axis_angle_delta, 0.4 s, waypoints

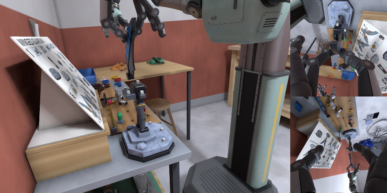R 520 -350 346, 17 56 -81, -95 31 1, 65, tips 0 -43 145, 23 101 131, 0 40 147, -23 101 131. L 597 206 340, -14 -33 -94, 99 -6 -13, 0, tips 0 9 143, 23 -77 145, 0 -9 146, -23 -77 145. Base. Camera 706 629 345, -29 -89 -34, -94 34 -8

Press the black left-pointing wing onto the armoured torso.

right position: -0.1 0.0 0.1; gripper: 6.5; thumb: 0.0 0.0 0.0; index: 0.0 0.1 -0.2; middle: 0.0 0.0 0.0; ring: 0.0 0.1 -0.2
left position: 0.8 0.6 -2.0; rotation: 0.92 -0.37 0.14 0.3; gripper: 0.0; thumb: 0.0 -1.1 -0.5; index: 0.0 0.3 0.1; middle: 0.0 2.8 -1.7; ring: 0.0 0.4 0.1
base: 0.0 -0.1 0.0
